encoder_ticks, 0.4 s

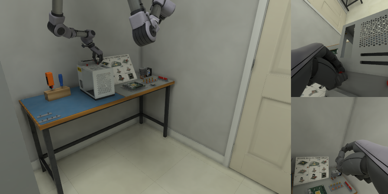R joints -7 21 136 62 -65 -6, 419 -141 1331, 13 60 -79, 75 46 47, 0, tips 33 78 95, 26 110 121, 5 40 64, -11 38 58, -27 36 55. L joints -2 26 86 54 -69 -77, 397 386 1022, 6 16 -98, -40 91 13, 1, tips 21 -39 123, 21 -58 126, 5 -52 124, -12 -43 56, -28 -40 51. Torso joints 802. Base. Camera -707 -829 1353, 78 50 -38, 54 -84 1
1969,2288,3598,2757,1305,1979,0,33,78,95,26,110,121,5,40,64,-11,38,58,-27,36,55,2020,2349,3030,2657,1264,1172,1,21,-39,123,21,-58,126,5,-52,124,-12,-43,56,-28,-40,51,802,0,0,2048

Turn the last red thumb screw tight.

1969,2288,3598,2756,1305,1979,0,33,78,95,26,110,121,5,40,64,-11,38,58,-27,35,55,2035,2347,3019,2660,1231,1140,0,10,-65,110,19,-38,117,5,-43,118,-12,-42,55,-27,-39,51,802,0,0,2048
